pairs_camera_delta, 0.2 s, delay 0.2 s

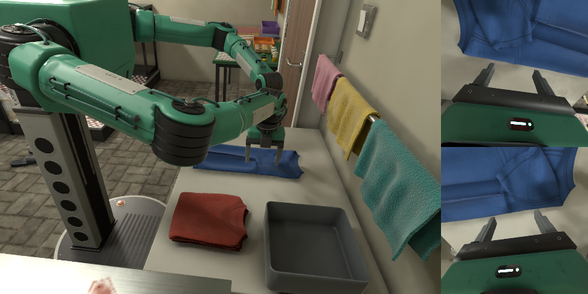R 137 44 866, -3 84 55, 99 8 -8, 85. L 158 -37 987, -2 84 55, -99 -7 7, 85. Base. Camera 571, 3 -83 -55

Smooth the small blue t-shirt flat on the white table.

R: position x=-71 y=-11 z=+6 rotation rx=+0.0 ry=-0.2 rz=+0.2 | L: position x=-73 y=-6 z=+1 rotation rx=+0.0 ry=-0.2 rz=+0.2 | base forward=+0 left=+0 turn_left=+0.0
